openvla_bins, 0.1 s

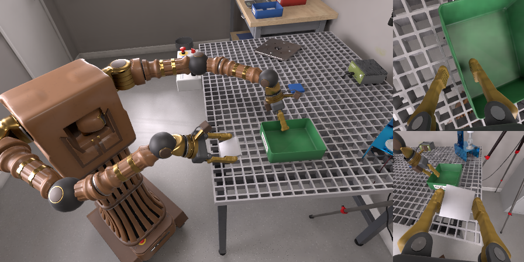R 99 52 708, 90 7 42, 15 88 -45, 59. L 361 -32 962, 43 79 45, -8 53 -85, 45. Camera 732, -8 -70 -71

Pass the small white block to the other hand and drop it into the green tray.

128 128 128 128 128 128 128 128 129 128 128 128 128 12
